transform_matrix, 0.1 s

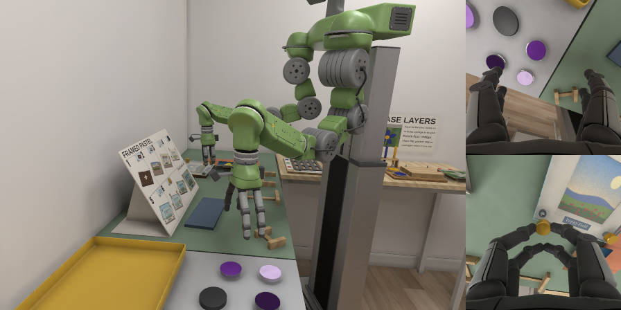R 443 -317 80, -8 0 -100, 6 -100 0, 19, tips 18 -17 146, 18 18 147, -18 7 143, -18 -7 143. L 411 393 139, 0 0 -100, 17 -98 0, 126, tips 18 74 147, 18 -74 147, -18 -74 147, -18 74 147. Base. Camera 549 1036 478, -16 -95 -26, -99 15 4
right matrix: 0.996 0.055 -0.077 0.443 0.055 -0.998 -0.001 -0.317 -0.077 -0.003 -0.997 0.080; gripper: 0.019; thumb: 0.018 -0.017 0.146; index: 0.018 0.018 0.147; middle: -0.018 0.007 0.143; ring: -0.018 -0.007 0.143
left matrix: 0.985 0.173 0.002 0.411 0.173 -0.985 0.002 0.393 0.002 -0.002 -1.000 0.139; gripper: 0.126; thumb: 0.018 0.074 0.147; index: 0.018 -0.074 0.147; middle: -0.018 -0.074 0.147; ring: -0.018 0.074 0.147
base: 0.000 0.000 0.000

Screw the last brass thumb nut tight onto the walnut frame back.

right gripper: 0.004; thumb: 0.018 -0.006 0.142; index: 0.020 0.003 0.141; middle: -0.018 0.005 0.142; ring: -0.018 -0.005 0.142
